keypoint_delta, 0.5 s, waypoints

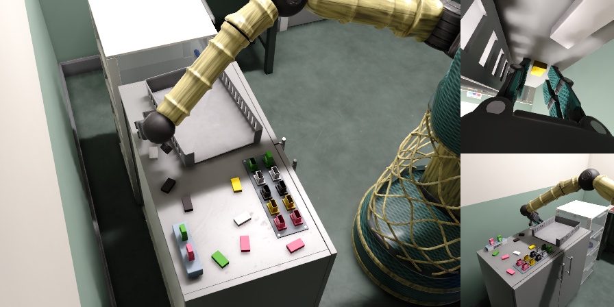R -230 1233 1099, -26 72 65, -93 0 -37, 36. Base. Camera 1264, 1 78 63, 100 -2 0

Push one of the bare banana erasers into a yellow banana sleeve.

R500500501481500492520500507
